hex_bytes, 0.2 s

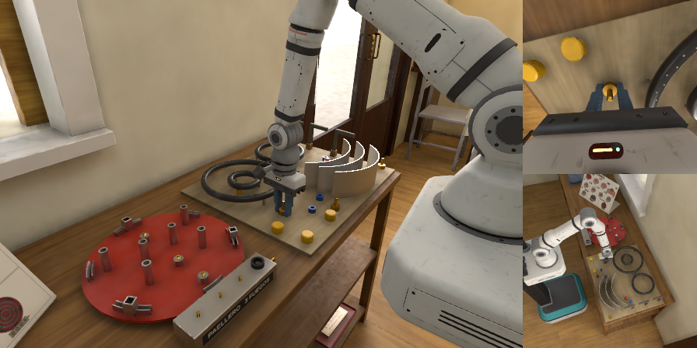R 62 510 772, 1 100 0, -70 0 71, 25. Base. Camera 535, 0 46 89, 100 0 0

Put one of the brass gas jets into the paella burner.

8068027B4800800800FFF800800800
